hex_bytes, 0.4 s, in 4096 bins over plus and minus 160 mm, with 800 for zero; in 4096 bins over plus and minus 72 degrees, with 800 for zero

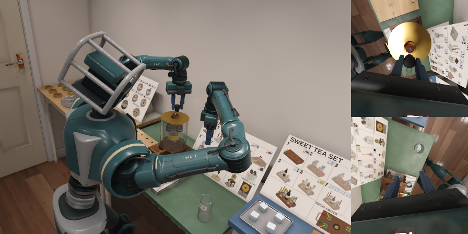R 178 538 891, 1 100 1, -28 1 -96, 52. L 46 508 1107, 1 100 0, 97 -1 23, 30. Base. Camera 907, 3 45 89, 100 -7 0

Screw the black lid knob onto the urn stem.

8008008008008008008648C67DE861800800800FFB800800800
